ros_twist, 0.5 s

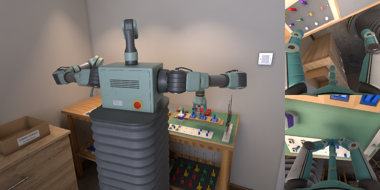R 470 -284 888, 0 0 -100, -50 -87 0, 5, tips 0 -12 145, 9 5 145, -8 4 146. L 374 439 1038, 0 0 -100, 0 -100 0, 142, tips 0 82 147, 71 -41 147, -71 -41 147. Base. Camera -825 -401 1446, 88 37 -30, 37 -93 -5

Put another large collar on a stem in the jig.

right_twist: {linear: {x: 0.191, y: -0.031, z: 0.024}, angular: {x: 0.00, y: 0.00, z: 0.00}}
right_gripper: {position: 0.000}
right_thumb: {thumb_x: 0.000, thumb_y: 0.000, thumb_z: 0.000}
right_index: {index_x: 0.000, index_y: 0.000, index_z: 0.000}
right_middle: {middle_x: 0.000, middle_y: 0.000, middle_z: 0.000}
left_twist: {linear: {x: 0.000, y: 0.000, z: 0.000}, angular: {x: 0.00, y: 0.00, z: 0.00}}
left_gripper: {position: 0.142}
left_thumb: {thumb_x: 0.000, thumb_y: 0.000, thumb_z: 0.000}
left_index: {index_x: 0.000, index_y: 0.000, index_z: 0.000}
left_middle: {middle_x: 0.000, middle_y: 0.000, middle_z: 0.000}
cmd_vel: {linear: {x: 0.000, y: 0.000}, angular: {z: 0.000}}
